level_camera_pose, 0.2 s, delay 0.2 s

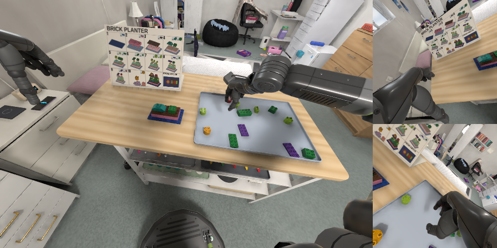R 195 354 414, -6 100 1, -7 -2 100, 25, tips 15 19 124, 15 74 125, 7 43 74, -10 40 66, -21 39 60. L -336 185 271, 1 100 0, 20 0 -98, 96, tips 15 12 123, 21 -106 124, 4 -106 125, -13 -107 122, -28 -104 102. Base. Head -11 40. Camera 448, 3 77 64, 100 -4 0
R549588354494600501493498600025t500500500i500500500m500500500r500500500l500500500 L416546318501600500520500402096t500500500i500500500m500500500r500500500l500500500 B500500500 E500500

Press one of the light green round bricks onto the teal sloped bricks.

R576590352496600501485499599025t500499500r500500499 E501500
